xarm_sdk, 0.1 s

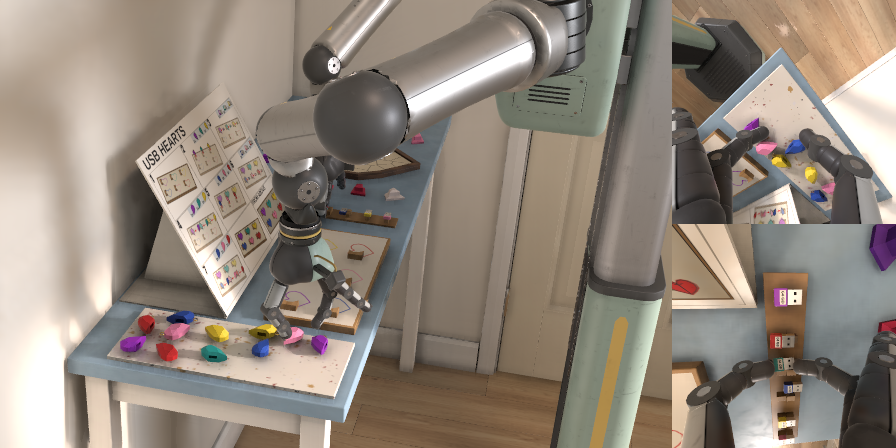R 453 -269 811, 1 -9 -100, 7 -99 9, 18, tips 0 -19 128, 23 99 133, 0 17 129, -23 98 133. L 358 297 894, -4 -3 -100, 70 71 -5, 34, tips 0 27 145, 23 -101 131, 0 -25 147, -23 -100 132. Base. Camera 77 1500 1669, 17 -88 -44, -97 -22 5
right.set_servo_cartesian([452.7, -268.8, 811.0, 175.0, -0.4, 4.1])
right.set_gripper_position(120)
right.move_thumb(0.0, -18.8, 128.3)
right.move_index(23.0, 98.6, 132.8)
right.move_middle(0.0, 16.8, 129.5)
right.move_ring(-23.0, 98.2, 133.0)
left.set_servo_cartesian([357.8, 296.9, 893.9, -177.1, -0.2, 135.2])
left.set_gripper_position(231)
left.move_thumb(0.0, 26.9, 144.8)
left.move_index(23.0, -100.8, 130.9)
left.move_middle(0.0, -25.1, 146.5)
left.move_ring(-23.0, -100.0, 131.5)
base.move(0.0, 0.0, 0.0)

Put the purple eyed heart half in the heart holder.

right.set_servo_cartesian([456.6, -268.5, 810.3, 175.0, -0.4, 4.0])
right.set_gripper_position(98)
right.move_thumb(0.0, -17.8, 127.3)
right.move_index(23.0, 99.6, 131.8)
right.move_middle(0.0, 12.8, 127.5)
right.move_ring(-23.0, 100.2, 131.0)
left.set_servo_cartesian([358.0, 296.9, 893.8, -177.1, -0.2, 135.2])
left.set_gripper_position(232)
left.move_thumb(0.0, 26.2, 144.6)
left.move_index(23.0, -103.6, 128.9)
left.move_middle(0.0, -24.3, 146.4)
left.move_ring(-23.0, -103.1, 128.5)
base.move(0.0, 0.1, 0.0)
